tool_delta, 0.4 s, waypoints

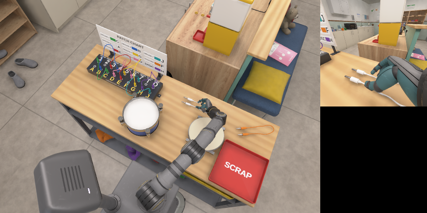R 236 1206 624, -65 71 28, 40 0 92, 13, tips 12 21 104, 13 57 105, 5 36 62. Base. Camera 1259, 0 89 45, 100 0 0

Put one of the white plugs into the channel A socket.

R514499556499501500501t500500500i500500500m500500499 B500500500
